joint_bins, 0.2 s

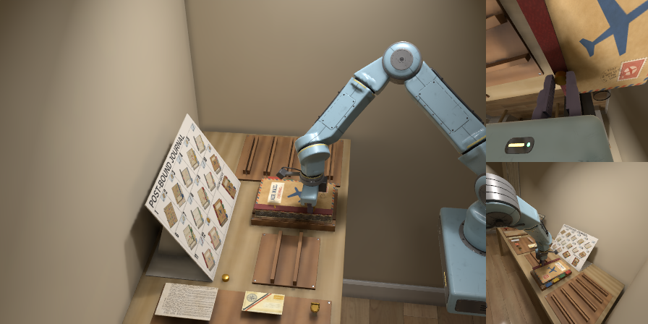R joints 44 54 53 108 -72 57 -153, 548 -73 69, 0 1 -100, -5 -100 -1, 18. Torso joints 584. Base. Camera 455 1249 1240, 17 -78 -61, -98 -17 -5

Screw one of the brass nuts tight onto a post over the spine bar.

103 108 86 130 178 95 191 0 128 128 128 128
